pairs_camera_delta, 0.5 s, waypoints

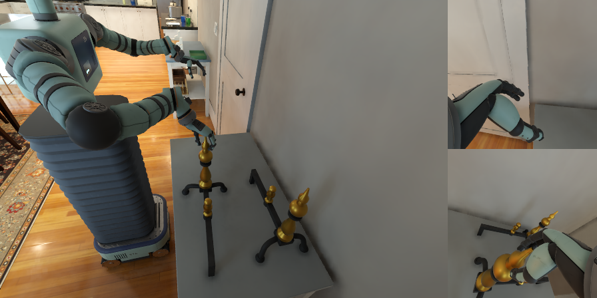R -69 -17 753, -1 68 74, 91 31 -28, 32, tips 8 16 104, 19 61 106, 3 61 105. L -136 -394 1069, 40 90 15, -72 41 -56, 69, tips 13 1 104, 18 -81 106, 3 -80 106. Base. Camera 1552, 6 -76 -64

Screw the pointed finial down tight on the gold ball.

R: position x=+0 y=+3 z=-2 rotation rx=+20.3 ry=-8.0 rz=-13.9 grip=+9 thumb thumb_x=+4 thumb_y=-4 thumb_z=+1 index index_x=+0 index_y=+4 index_z=+0 middle middle_x=+1 middle_y=+5 middle_z=+0 | L: position x=+0 y=+0 z=+0 grip=+1 thumb thumb_x=+0 thumb_y=+0 thumb_z=+0 index index_x=+0 index_y=-1 index_z=+0 middle middle_x=+0 middle_y=+0 middle_z=+0 | base forward=+0 left=+0 turn_left=+0.0
